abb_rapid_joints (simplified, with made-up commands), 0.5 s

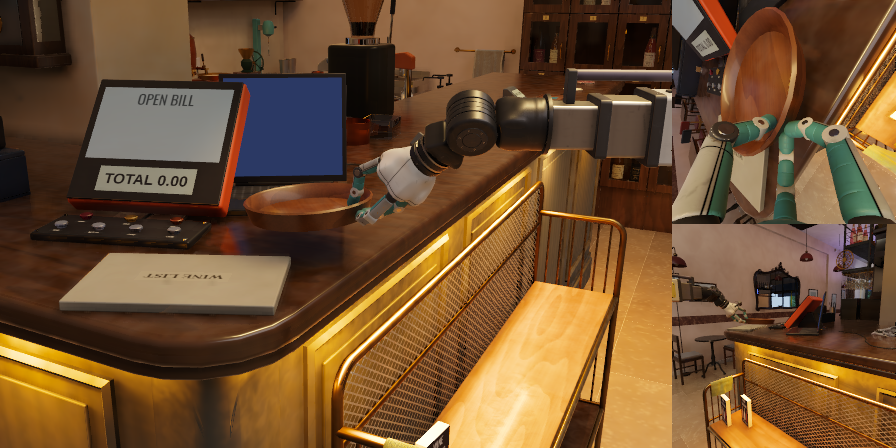R joints 23 45 42 -31 -50 -137, 643 -359 1257, 44 -61 -66, -38 53 -76, 7, tips 0 -18 146, 6 6 141, -5 6 141. Torso joints 938. Camera 1011 697 1583, -28 -91 -30, -96 29 0
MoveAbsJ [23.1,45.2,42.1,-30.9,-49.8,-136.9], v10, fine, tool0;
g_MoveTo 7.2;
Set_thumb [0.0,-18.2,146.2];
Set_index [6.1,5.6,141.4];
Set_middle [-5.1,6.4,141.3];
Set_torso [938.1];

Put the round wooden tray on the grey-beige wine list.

MoveAbsJ [19.8,63.3,60.2,-29.4,-47.6,-137.7], v150, fine, tool0;
g_MoveTo 0.5;
Set_thumb [0.0,-3.3,138.6];
Set_index [-2.1,-1.2,135.9];
Set_middle [2.4,-1.6,136.0];
